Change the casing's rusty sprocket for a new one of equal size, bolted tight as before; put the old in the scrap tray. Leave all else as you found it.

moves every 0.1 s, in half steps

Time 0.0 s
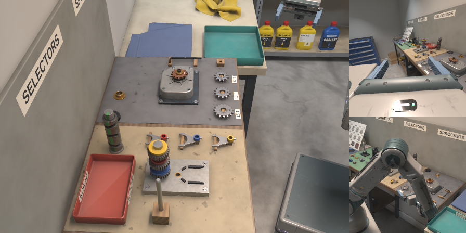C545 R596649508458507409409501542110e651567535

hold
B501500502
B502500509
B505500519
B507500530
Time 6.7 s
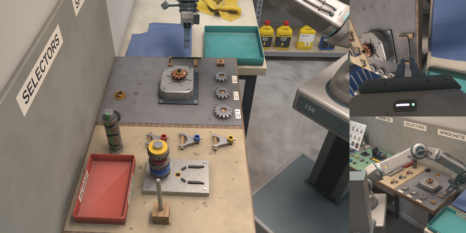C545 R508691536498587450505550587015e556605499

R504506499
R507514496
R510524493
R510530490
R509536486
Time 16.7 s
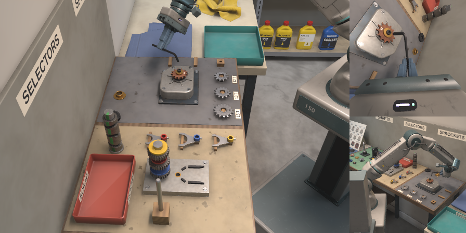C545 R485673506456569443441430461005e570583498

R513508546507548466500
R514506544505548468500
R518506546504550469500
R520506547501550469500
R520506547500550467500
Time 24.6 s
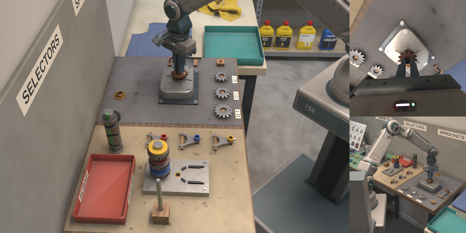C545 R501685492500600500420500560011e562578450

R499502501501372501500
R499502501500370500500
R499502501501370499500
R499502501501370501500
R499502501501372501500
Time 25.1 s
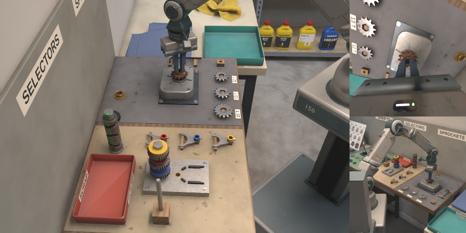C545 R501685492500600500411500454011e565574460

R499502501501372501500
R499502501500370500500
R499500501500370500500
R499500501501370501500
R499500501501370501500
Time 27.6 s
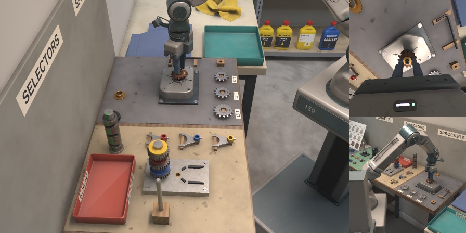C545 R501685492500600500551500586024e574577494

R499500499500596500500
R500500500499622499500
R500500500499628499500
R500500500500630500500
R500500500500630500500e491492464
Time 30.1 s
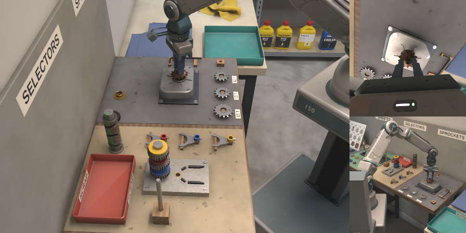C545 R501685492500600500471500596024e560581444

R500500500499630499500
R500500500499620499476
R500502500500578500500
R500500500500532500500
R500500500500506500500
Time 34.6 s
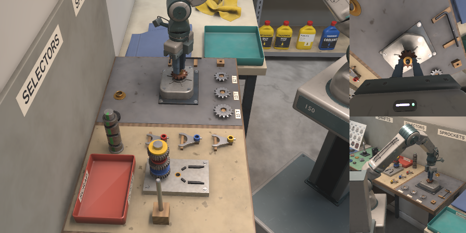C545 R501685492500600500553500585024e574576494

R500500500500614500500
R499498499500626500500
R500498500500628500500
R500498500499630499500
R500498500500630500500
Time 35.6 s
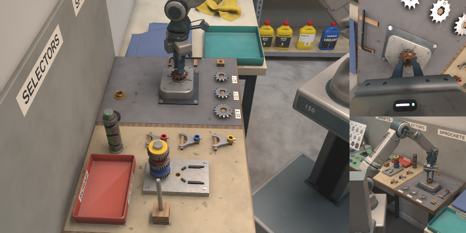C545 R501685492500600500529500404024e569573473

R500500500499628501500e491500467
R500498500497628500500
R500500500499630499500
R500500497499630499500
R501500499500628500500
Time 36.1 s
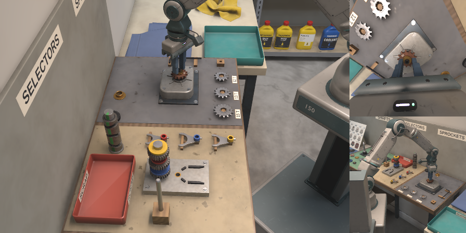C545 R501684492500600500426500433024e566574464

R501500501500628500500
R500500500500630500500
R499500499500630500500
R500500500499628501500
R501500501499628501500
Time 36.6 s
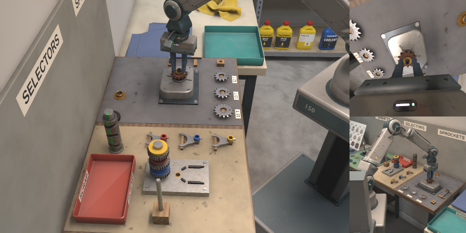C545 R501684492499600500407499537024e563576453

R501500501497630500500
R500500500499630499500
R499500499499628499500
R500500500500628500500
R500500500500630500500
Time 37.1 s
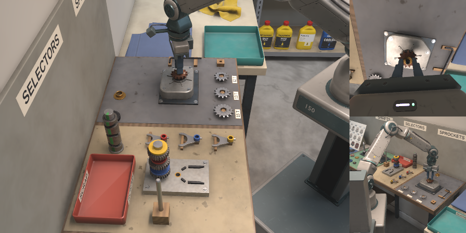C545 R501684492500600500493500600024e560582443

R500500500500630500500
R500500500500602500476
R500500500500554500500
hold
hold
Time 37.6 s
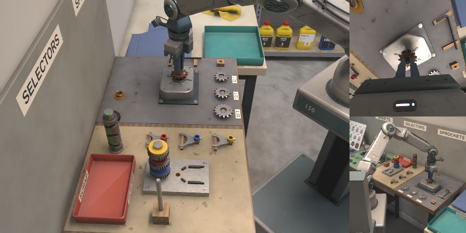C545 R501684492500600500549500587012e557586437

R501500499500472500500
R501500499500426500500
R501500499500388500500
R500500500500372500500
R500502500500370500500
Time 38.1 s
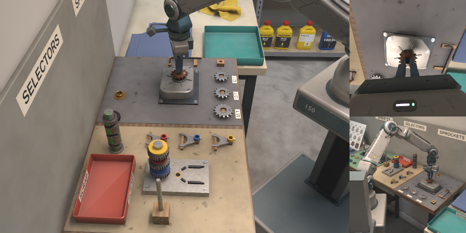C545 R501684492500600500475500597011e560582443

R500500500500370500500
R500500500500370500500
R500500500500372500500
R500500500501372501500
R500500500501370501500
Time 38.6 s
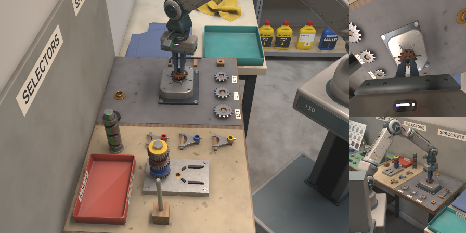C545 R501684492500600500402500519011e563576453

R499500501501370501500
R499500501501370499500
R499500501501372499500
R497500500501372501500
R497500500501370501500
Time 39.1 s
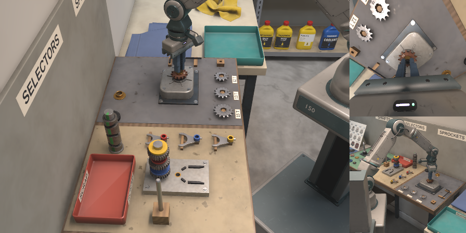C545 R501684492500600500431500427011e566573463

R497500500501370501500
R497500500500370500500
R497500500500372500500
R497500500501372501500
R497500500501372501500
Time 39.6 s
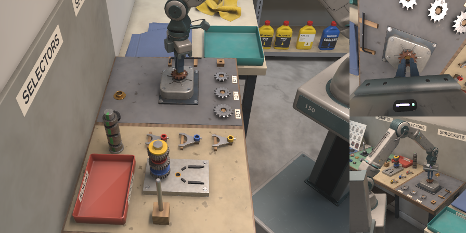C545 R501684492500600500546500411011e569572473

R497500500500370500500
R497500500500370500500
R499500499500370500500
R499500499500370503500
R499500499499370501500e513508549
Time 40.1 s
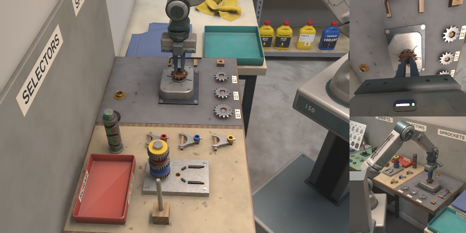C545 R501684492500600500600500504011e571573483

R499500499500372500500
R499500499500372500500
R499500499501372501500
R499500499500398500500
R500500500500444500500
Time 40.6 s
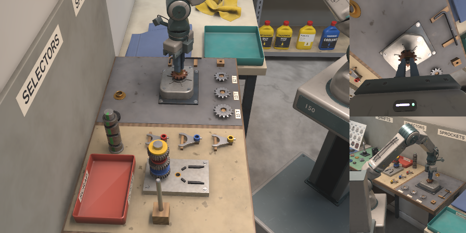C545 R501684492500600500551500586011e574576493

hold
hold
hold
R500500500499502501513
hold
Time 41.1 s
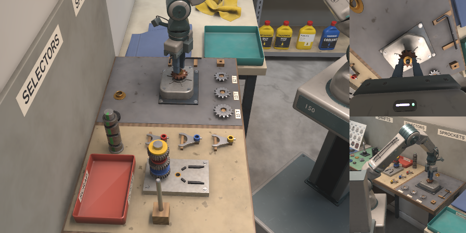C545 R501684492500600500549500587024e574576494

R500500500500500500500
hold
R500500497500526500500
R501500499500574500500
R500500500500614500500
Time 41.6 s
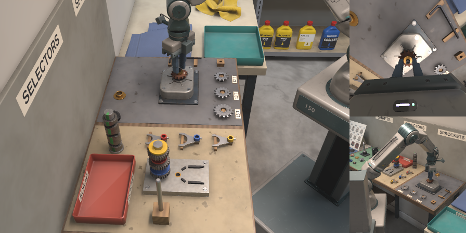C545 R501684492500600500574500568024e574575492

R500500500500628500500
R500500500500630500500
R500500500499628499500
R500500500499628499500
R500500500500630500500
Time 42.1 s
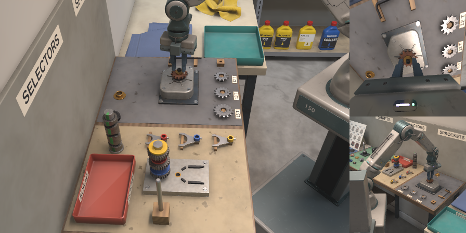C545 R501684492500600500593500463024e571573481

R500500500500630500500
R500500500500630500500
R500500500499628501500
R500500500500628500500
R501500499499628499500
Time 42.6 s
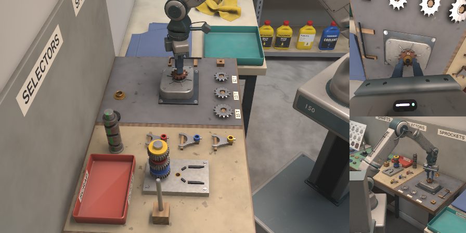C545 R501684492500600500507500400024e568572471

R500500500499630499500
R500500500500630500500
R500500500500630500500e491504467
R501502499500628500500
R501502501499628501500
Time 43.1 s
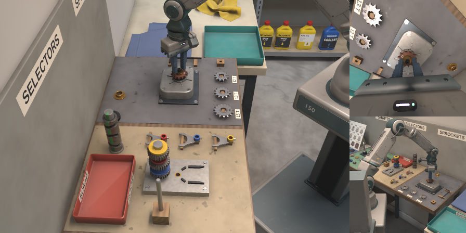C545 R501684492500600500419500441024e565574462

R500500500499628501500
R500498500497630500500
R500500500499630499500
R500502500499630499500
R499500499500628500500
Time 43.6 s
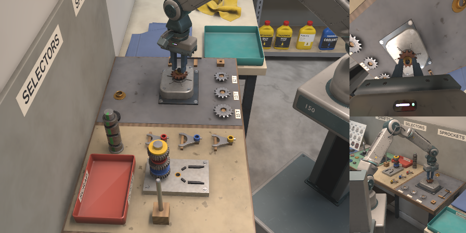C545 R501684492500600500418500557024e562577452

R500500500500628500500
R500500500500628500500
R500502500500630500500
R500500500499630499500
R500500500497630500500
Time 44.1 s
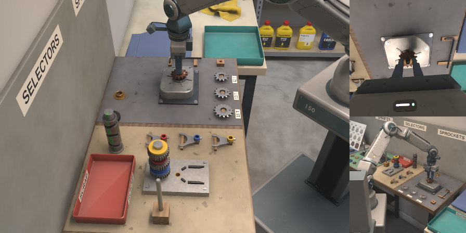C545 R501684492500600500504500600024e559583441

R500500500499602501476
R501500499500554500500
hold
hold
R501500499500472500500
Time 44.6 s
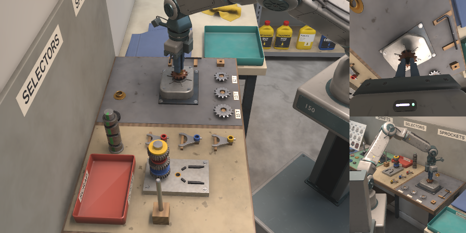C545 R501684492500600500548500588012e558585438

R501500499500426500500
R501500499500390500500
R501500499501374499500
R500500500501372501500
R500500500501372501500
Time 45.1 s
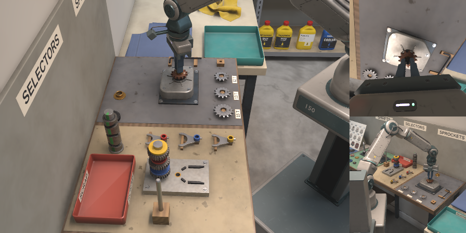C545 R501684492500600500466500594012e560580445

R500500500500372500500
R500500500501372499500
R500500500500372500500
R500500500500374500500
R499500501501374501500
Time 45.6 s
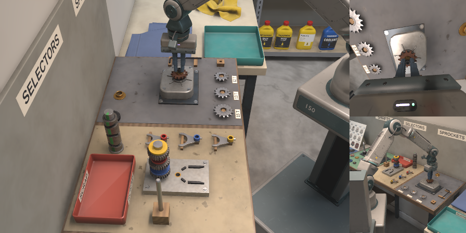C545 R501684492500600500400500501012e563576455

R500500503501374501500
R499500501501374501500
R497500503500374500500
R497500503500374500500
R497500500501372501500
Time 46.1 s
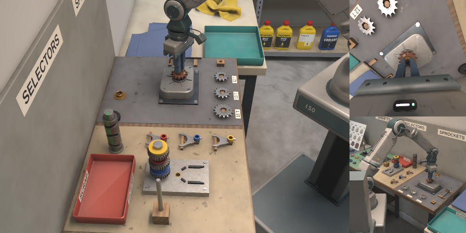C545 R501684492501600500453500411012e566573465

R497500500501372501500
R497500500501374501500
R497500500501374501500
R497500500501374501500
R497500500500372500500
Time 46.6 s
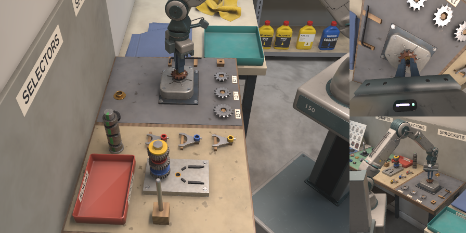C545 R501684492500600500558500418012e569572474

R497500500500372500500
R496500498500374500500
R497500497501374501500
R499500499499374501500
R499500499499372501500
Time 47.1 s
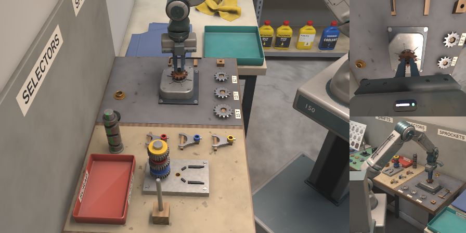C545 R501684492500600500599500515012e572573484

R499500499500374500500
R500500497501374501500
R500500497500374500500
R501500499500372500500
R500500500500400500500
